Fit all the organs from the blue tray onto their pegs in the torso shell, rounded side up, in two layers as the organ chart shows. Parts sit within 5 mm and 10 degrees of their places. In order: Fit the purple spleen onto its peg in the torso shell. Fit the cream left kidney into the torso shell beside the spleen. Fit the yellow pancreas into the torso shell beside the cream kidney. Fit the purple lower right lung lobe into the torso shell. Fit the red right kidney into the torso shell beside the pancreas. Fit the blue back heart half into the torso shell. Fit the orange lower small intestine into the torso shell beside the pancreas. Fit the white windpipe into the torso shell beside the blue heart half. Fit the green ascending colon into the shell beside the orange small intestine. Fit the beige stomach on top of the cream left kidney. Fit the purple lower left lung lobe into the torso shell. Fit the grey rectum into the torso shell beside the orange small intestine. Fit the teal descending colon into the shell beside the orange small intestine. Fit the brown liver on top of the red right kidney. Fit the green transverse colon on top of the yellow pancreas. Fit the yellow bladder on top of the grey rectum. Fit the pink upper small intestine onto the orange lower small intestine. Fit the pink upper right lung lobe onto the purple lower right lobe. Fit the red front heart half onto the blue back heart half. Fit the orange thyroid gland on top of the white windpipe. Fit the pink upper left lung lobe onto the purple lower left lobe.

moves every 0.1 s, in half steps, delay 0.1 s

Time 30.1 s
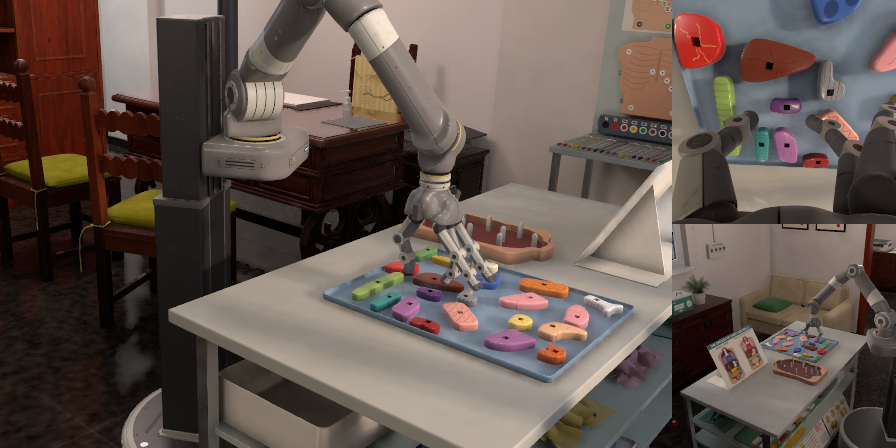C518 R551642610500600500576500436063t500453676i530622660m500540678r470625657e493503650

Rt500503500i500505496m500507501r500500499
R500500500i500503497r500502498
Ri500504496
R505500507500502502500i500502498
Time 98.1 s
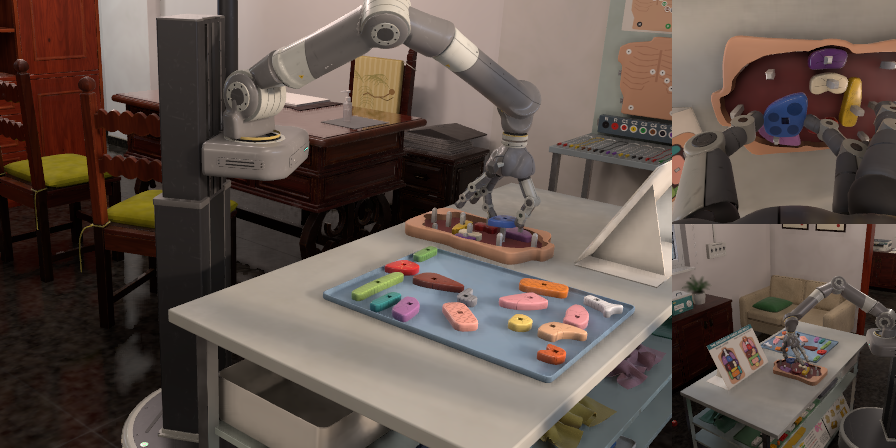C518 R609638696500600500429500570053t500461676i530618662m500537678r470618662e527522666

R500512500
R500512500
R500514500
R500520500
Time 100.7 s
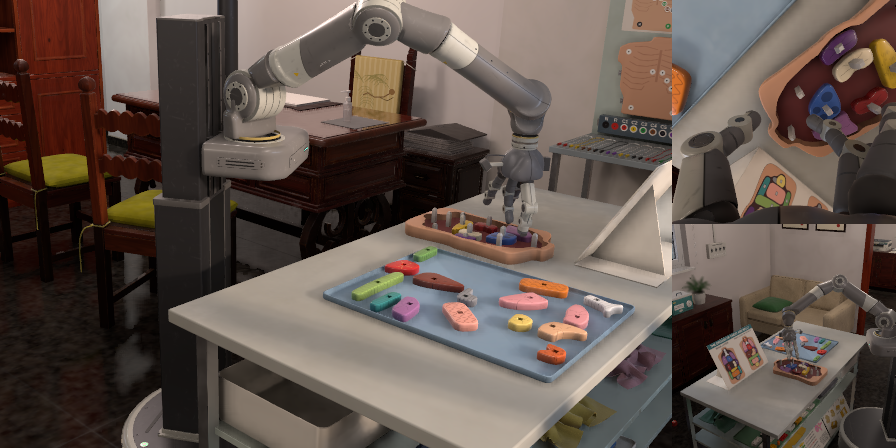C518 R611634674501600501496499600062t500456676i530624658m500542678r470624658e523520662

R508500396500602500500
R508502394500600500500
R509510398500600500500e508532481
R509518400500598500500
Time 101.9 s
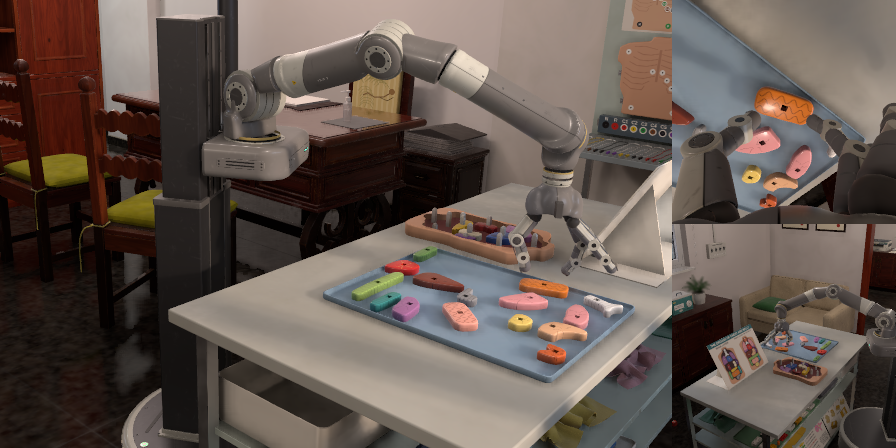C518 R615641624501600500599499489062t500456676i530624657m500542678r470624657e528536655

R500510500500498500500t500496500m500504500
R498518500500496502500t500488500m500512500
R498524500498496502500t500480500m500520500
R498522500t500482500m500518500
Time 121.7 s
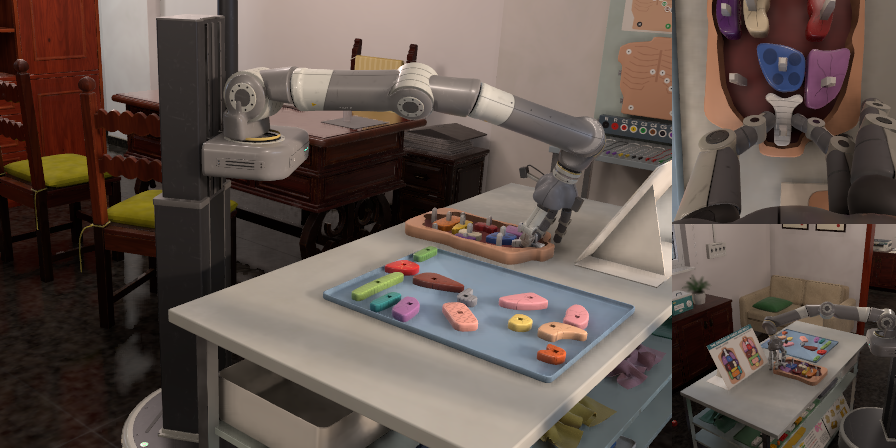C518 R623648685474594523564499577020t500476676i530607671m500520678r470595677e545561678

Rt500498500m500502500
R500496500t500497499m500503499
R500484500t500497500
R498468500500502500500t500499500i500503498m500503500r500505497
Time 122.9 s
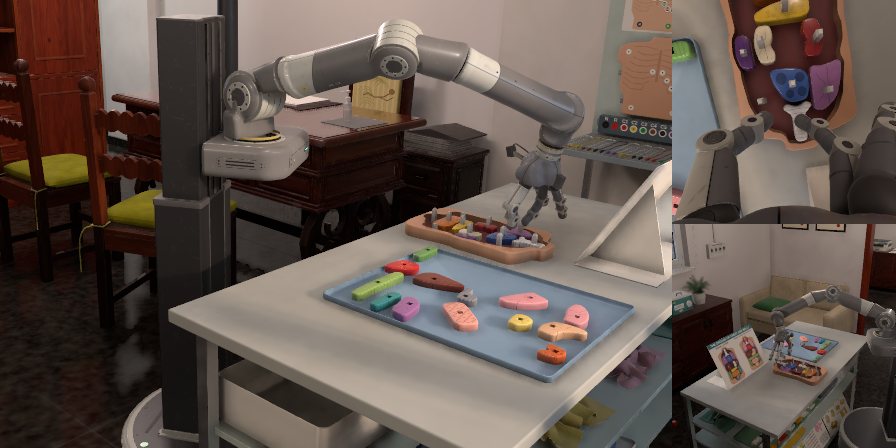C518 R613635683483596523580500560028t500473676i530622660m500525678r470623659e532536663

R429496485491546495500i500503497
R417498483491552495500i500505496
R407500482488560498500
R398500479486566498500i500503497
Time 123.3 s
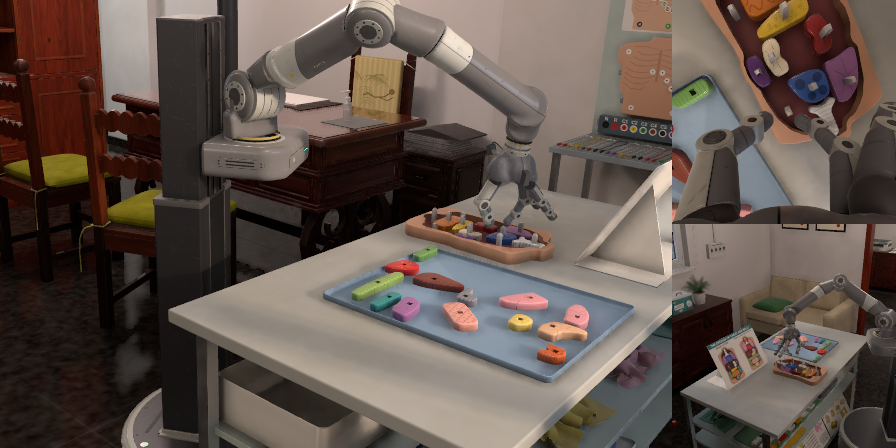C518 R599634680494598521596499530028t500473676i530622659m500525678r470625657e517518656

R392508480484570500500e429416530
R388518479484574504500e445430542
R395528482487570506500e466446549
R405532483487564506500e484460547
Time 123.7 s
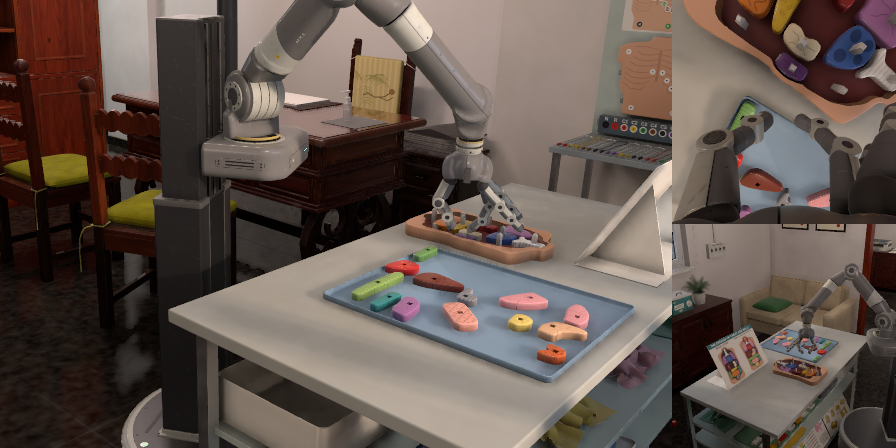C518 R576636675503600509597499476028t500473676i530625656m500525678r470625657e502500662

R425528486489550508500
R448520489493536507500
R471512494497520504500
hold
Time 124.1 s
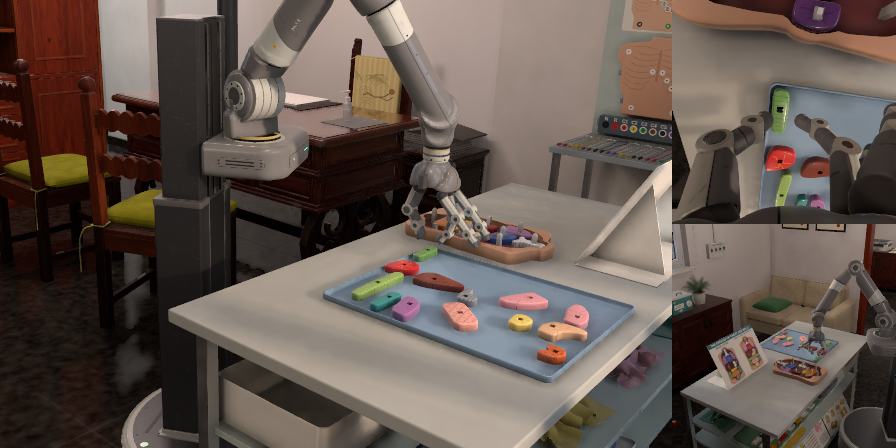C518 R559642671501600501580500441028t500473676i530625656m500525678r470625657e500493670

hold
hold
R504512497t500498500m500502500
R507522493
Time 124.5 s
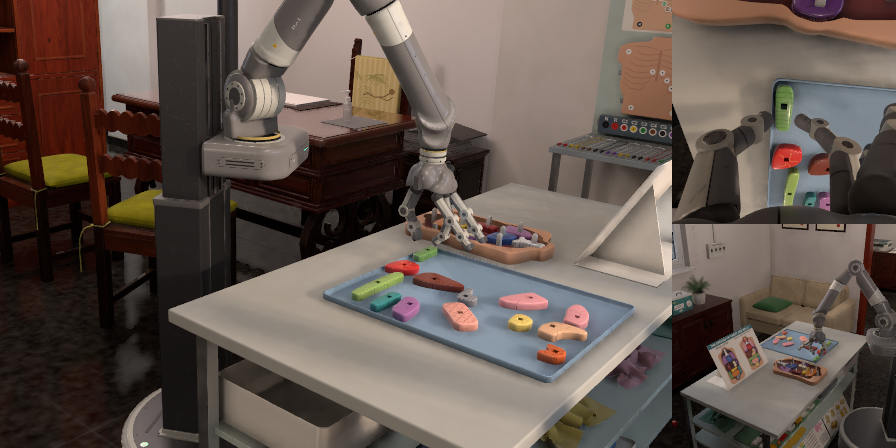C518 R558643671500600500579500438028t500473676i530625656m500525678r470625657e500493671

R507526495
R506524497
R505514495498500500500
R509504493
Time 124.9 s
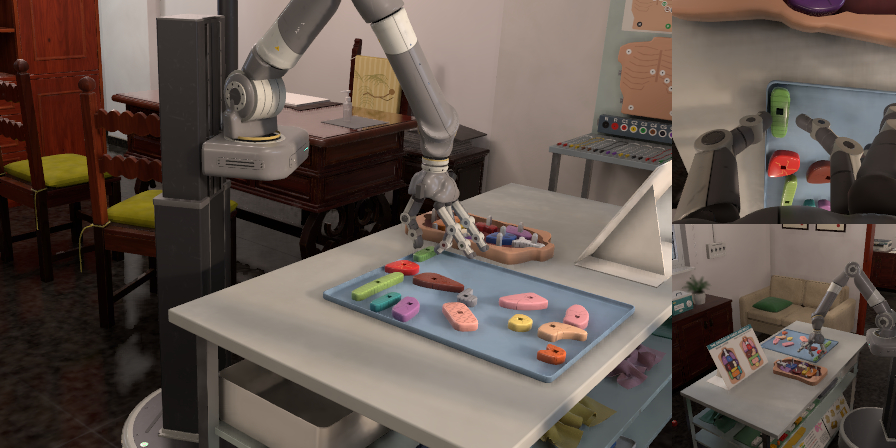C518 R559648670500600500579500439032t500471676i530625656m500527678r470625657e504497669

R511500490
R511500490
R511500490
R513500492
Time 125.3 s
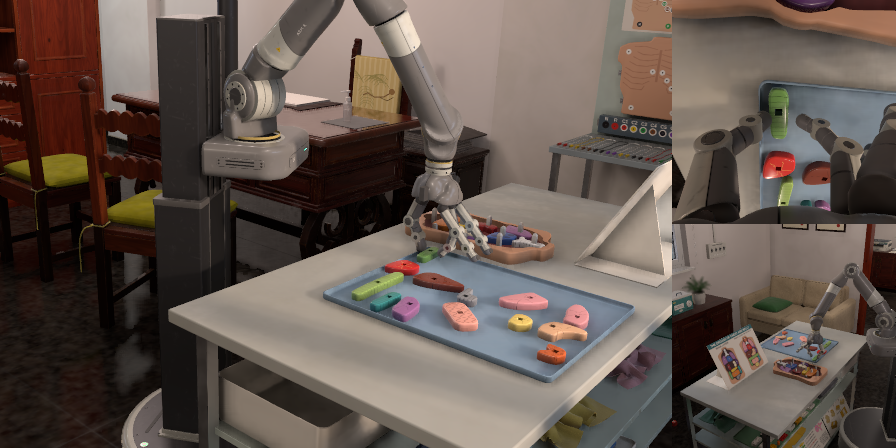C518 R561648668500600499579500438032t500471676i530625656m500527678r470625657e505498668

R511500492
R509502493
R502504498
R494506503
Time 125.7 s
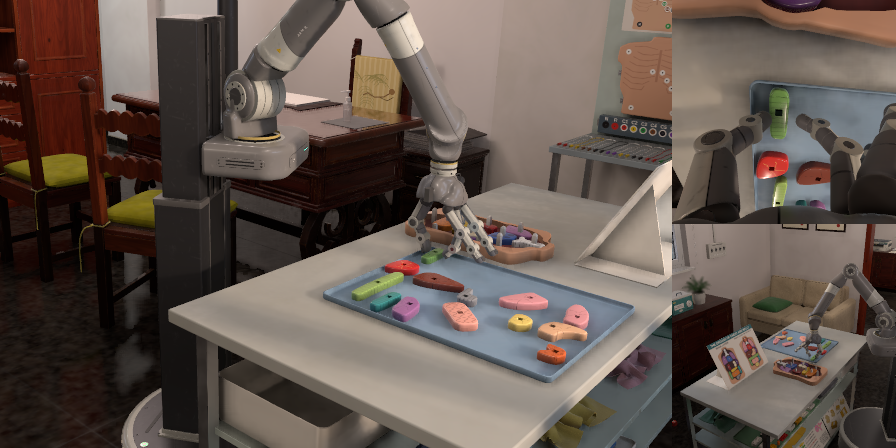C518 R564649666500600499579500438032t500471676i530625656m500527678r470625657e506499667

R495508505
R497508504
R498506502
hold
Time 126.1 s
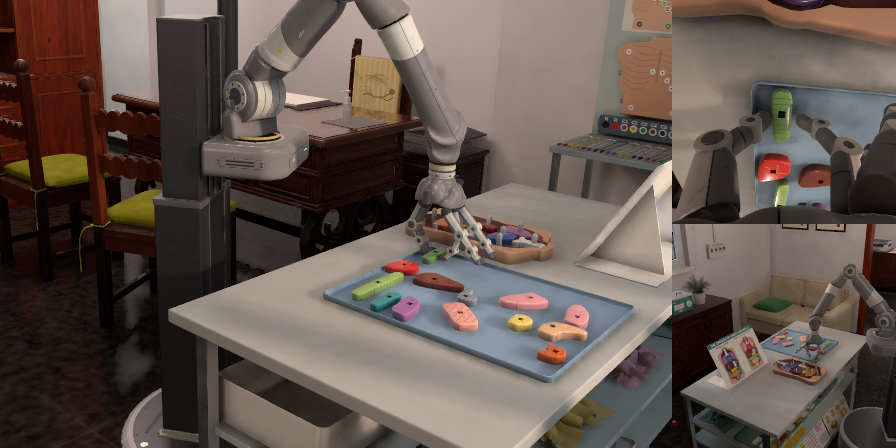C518 R563650667500600499579500438032t500471676i530625656m500527678r470625657e507499668

hold
hold
Rt500505500m500495500
hold
Rt500505500m500495500
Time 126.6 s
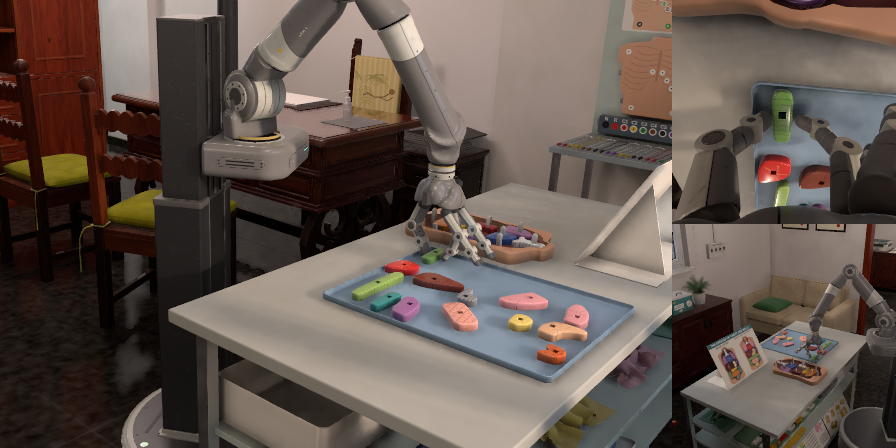C518 R562650667500600499579500438028t500473676i530625656m500525678r470625657e507500668

Rt500505500m500494500
Rt500502499i500499501m500495498
Rt500507497i500494505m500488495r500497503
Rt500512495i500493506m500481492r500493506
R500494500t500513495i500492506m500480492r500491508
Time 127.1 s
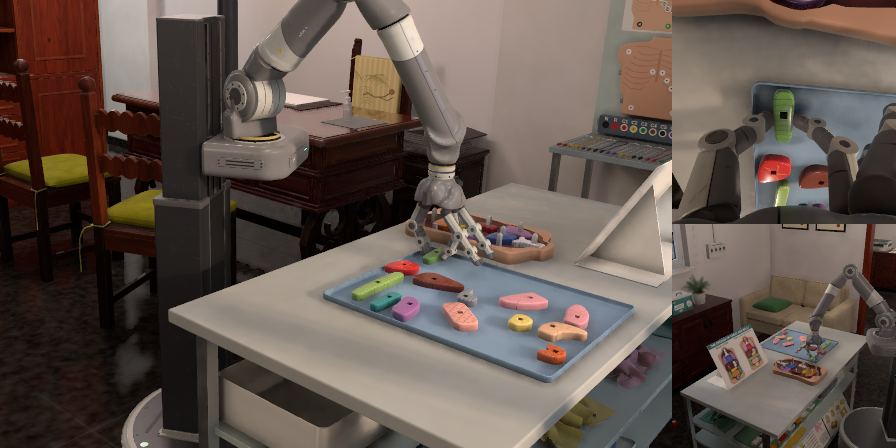C518 R562650667500600499579500438023t500475676i530623658m500521678r470624658e507500668

R500484502t500513495i500492506r500492506
R501474504500498500500t500513496i500492506r500492506
R506458513500490500500i500492505r500494504
R512444529500480500500i500492505r500498501
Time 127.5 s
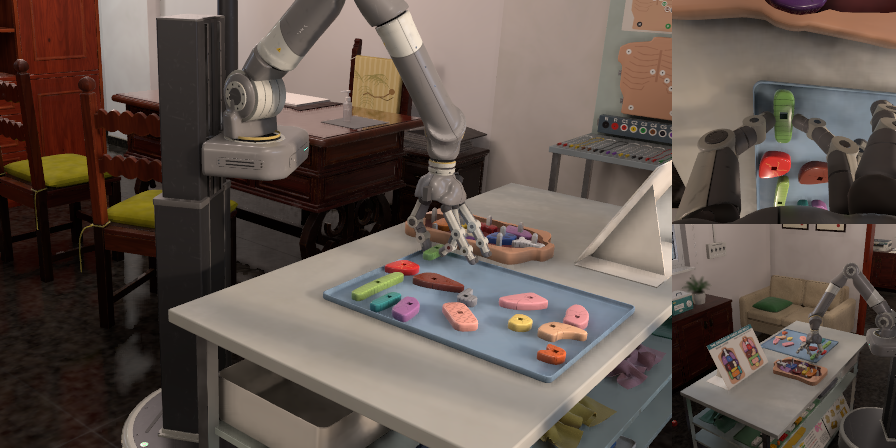C518 R563648667500600499579500439021t500476675i530615665m500521678r470613667e505498669

R526442559500462500500i500492505
R538454588500444500500i500492505r500503498e500492518
R546474605500432502500i500492505e520508515
R549490608500428502500i500492504r500504497
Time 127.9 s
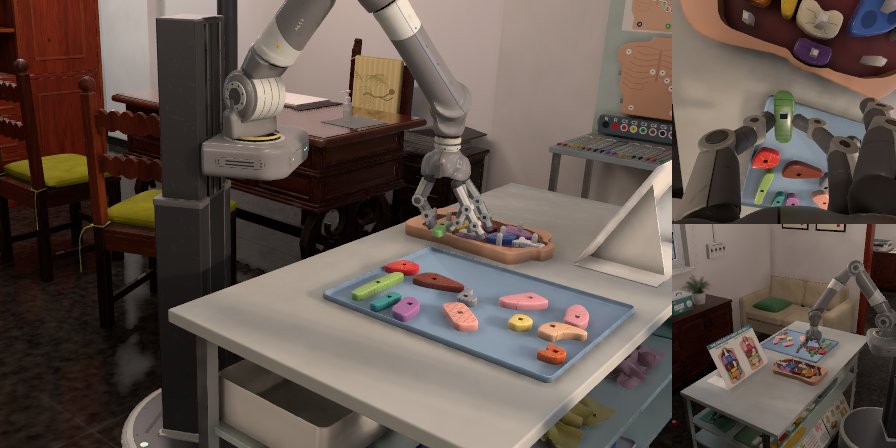C518 R568636680501600499593499463021t500476675i530604672m500521678r470604673e502493673

R549498612500426500500
R549500612502426500500
R549502612502428500500
R549504610502430500500
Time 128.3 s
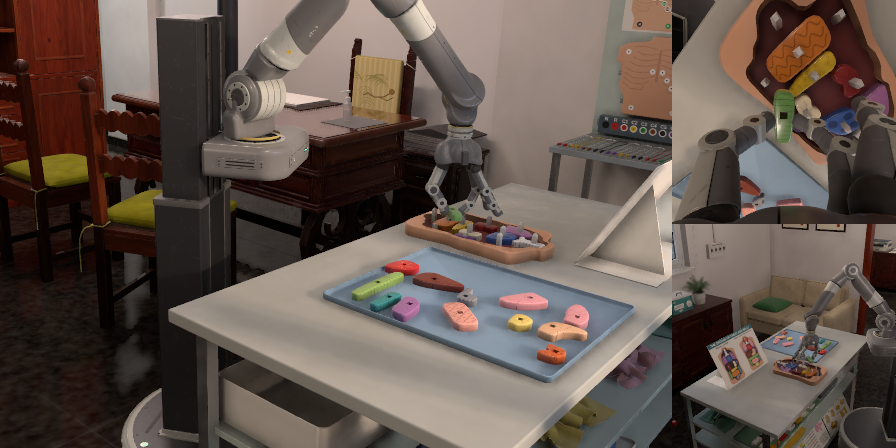C518 R578634704500600499598500519021t500476675i530596676m500521678r470602674e511498678

R546504605500432498500e554540525
R541504593500438498500
R532504572502454498500
R523504551502468498500
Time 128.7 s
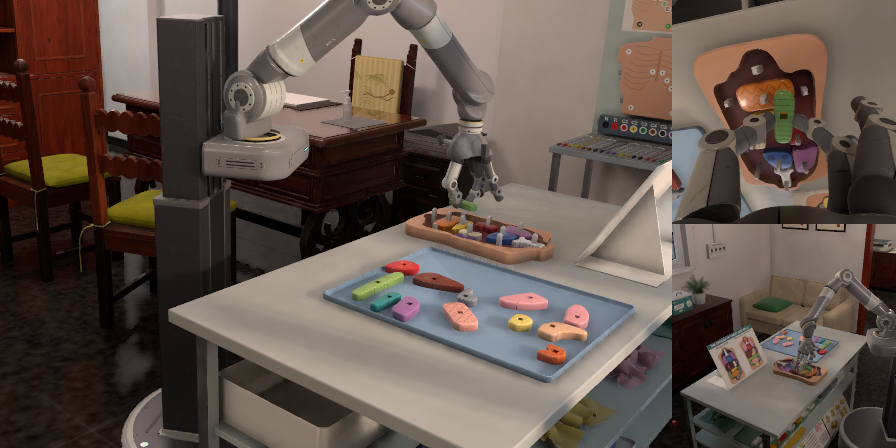C518 R588635727500600499576500565021t500476675i530596676m500521678r470602674e523506684

R511502525500484500500
R503500508500494500500
hold
hold
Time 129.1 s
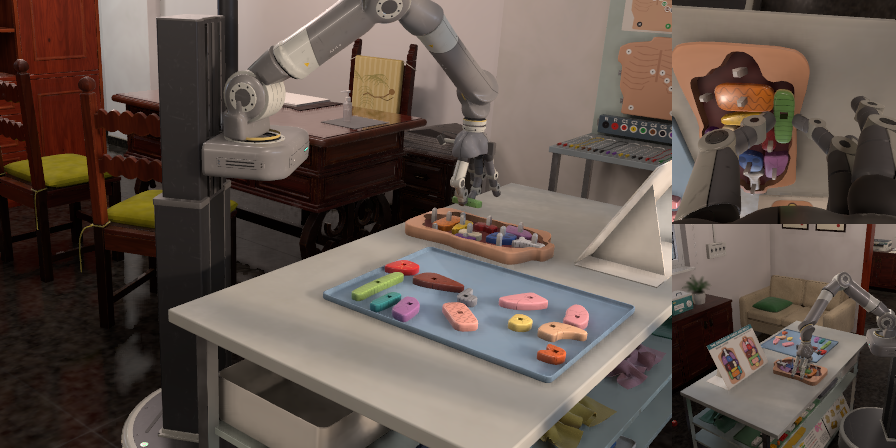C518 R592636734500600500565500576021t500476675i530596676m500521678r470602674e526510687

R500510498502502498500
R500522500
R498524498500502500500
R498522500
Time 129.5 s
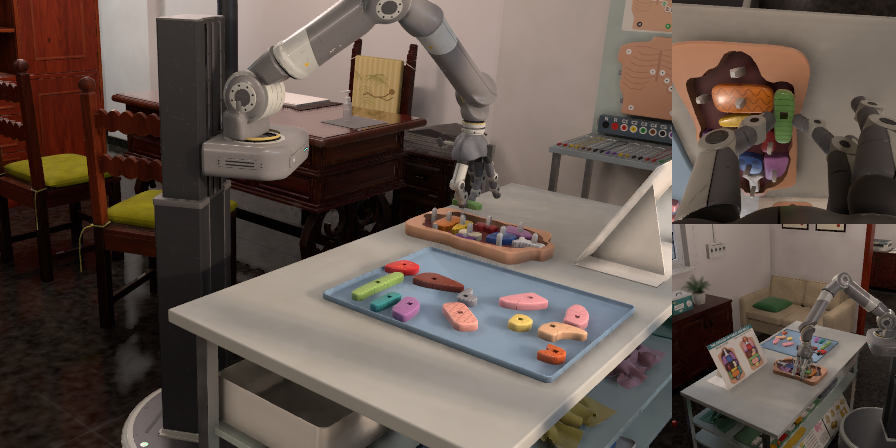C518 R592638734501600500565499576021t500476675i530596676m500521678r470602674e527510686

R500518500
R500514500
R500512500
R500510500
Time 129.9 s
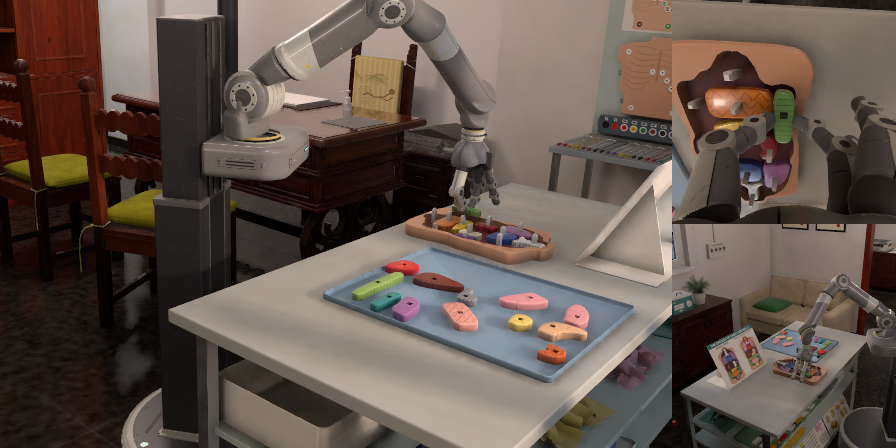C518 R591642734501600500566499575021t500476675i530596676m500521678r470602674e529512687

R500508500
R500506500
hold
hold
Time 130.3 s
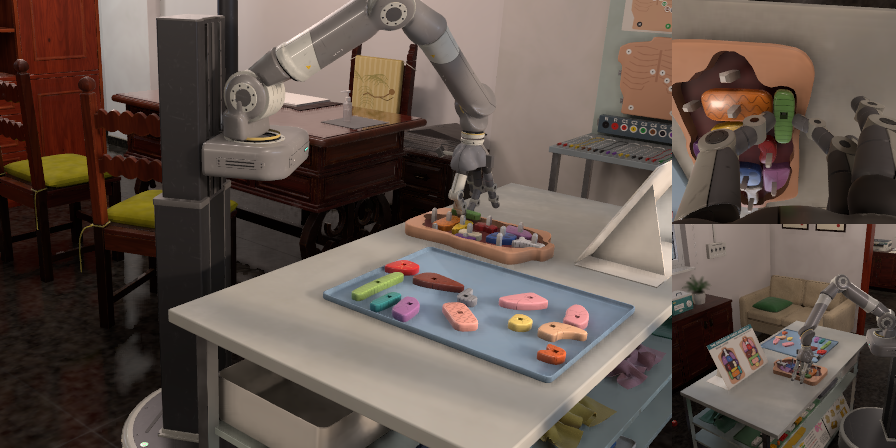C518 R591645734501600500566499575021t500476675i530596676m500521678r470602674e530513687

R500502500t500509497i500499500m500485495r500505497
Rt500503499m500495498r500502499
Rt500499500i500501500m500501500r500501500
Rt500498500i500501500m500502500r500499500
Rt500496500m500502500
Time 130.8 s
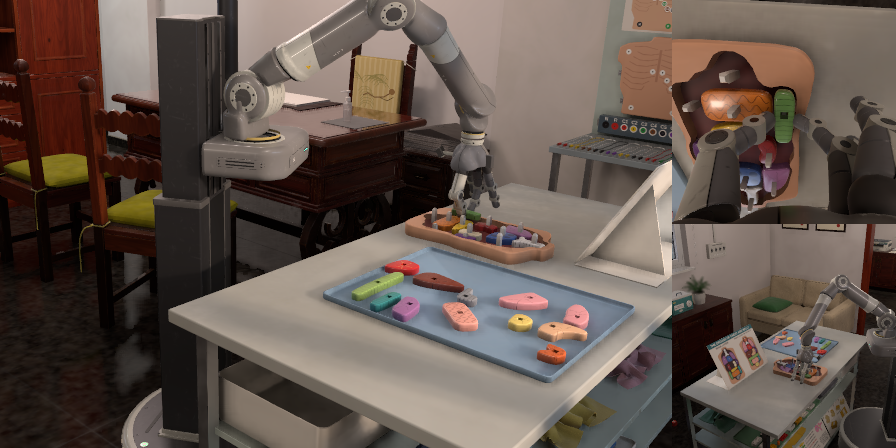C518 R591645734501600500566499575023t500476675i530595676m500523678r470603674e530514687

Rr500497502
R500492498i500505497m500502500r500501500
R500478498t500497501m500503500r500502499
R501462494500504500500i500513493m500502500r500512492
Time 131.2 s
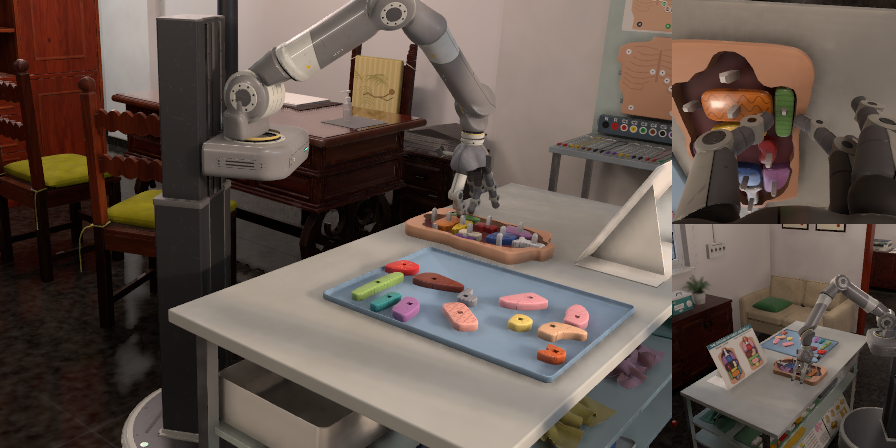C518 R591644734501600500566499575028t500473675i530597675m500524678r470601674e529513687

R500454482500510500500i500518489r500513491
R504464453500522502500i500518488r500518487
R506478425503536504500i500513490e477490463
R507490416504540503500i500508493r500507494e480496456
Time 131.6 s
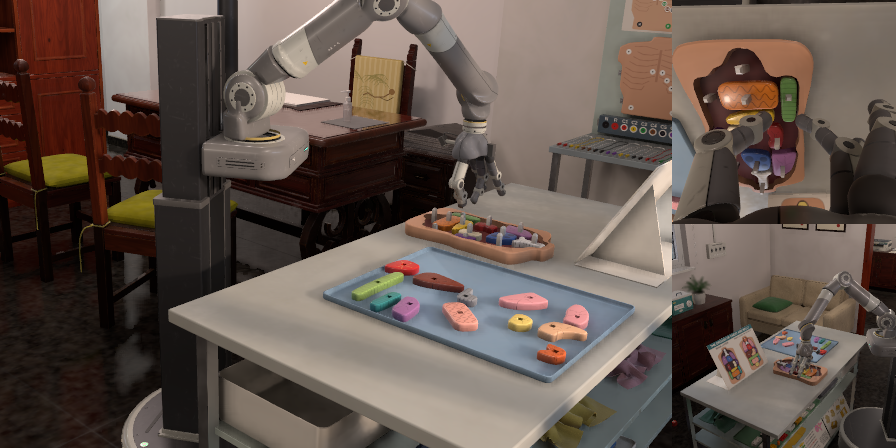C518 R592636729501600500572499569031t500472676i530615665m500526678r470613667e525508685

R506496423504538501500i500505496r500505496e483498464
R506500441502530502500r500505496e489498475
R505500459500522502500i500502499r500505496e494500483
R503500477r500505496e497500492
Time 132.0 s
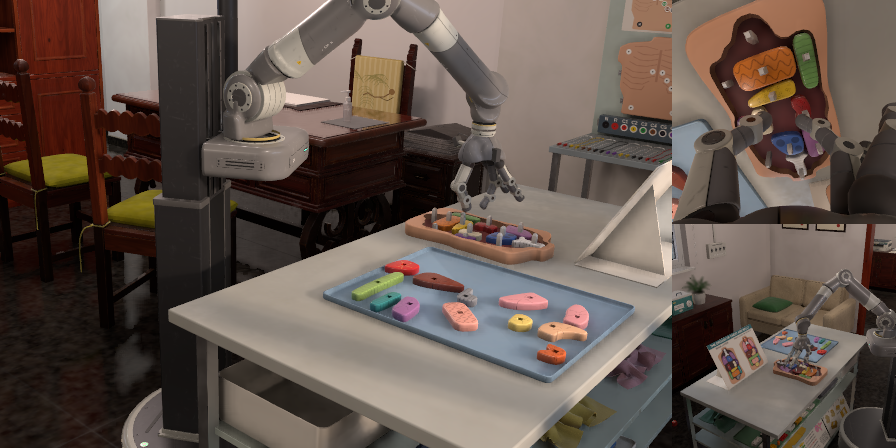C518 R593634713500600503588499547031t500471676i530624657m500526678r470620661e521507677

hold
R498500500500500500500
Ri500501499
R501500494500502500500t500496500m500504500
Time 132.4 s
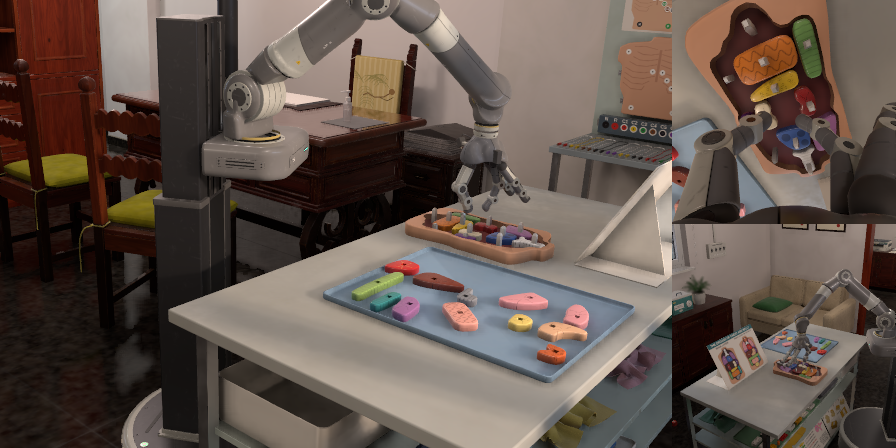C518 R594634710499600503591499542031t500471676i530624658m500526678r470624657e520508676

R502498471500514500500t500487500m500513500
R505496445502528500500t500483500i500502498m500517500
R506494412504542501500
R507492390506554501500
